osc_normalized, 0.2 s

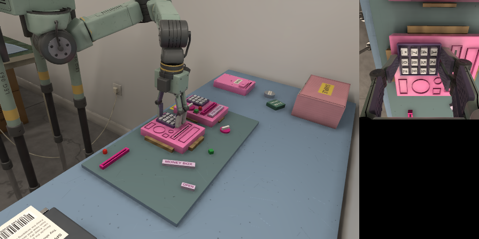R 636 79 53, 1 1 -100, 100 0 1, 64. Base. Camera 1010 -476 451, -45 73 -52, 83 55 6

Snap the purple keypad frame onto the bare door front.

[0.000, 0.000, 0.070, 0.000, 0.000, 0.000, 0.09, 0.000, 0.000, 0.000]
